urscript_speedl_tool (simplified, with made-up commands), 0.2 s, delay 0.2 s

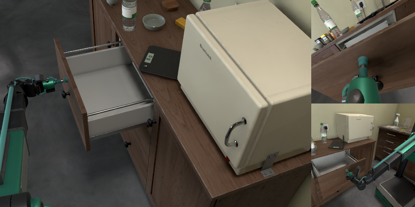R -283 1058 1099, 92 0 38, 37 25 -90, 0. Camera 1794, 5 73 68, 100 -7 0

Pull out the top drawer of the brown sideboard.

speedl(in_tool([0.000, 0.000, -0.016, 0.00, 0.00, 0.00]), a=5)
rq_move(0)
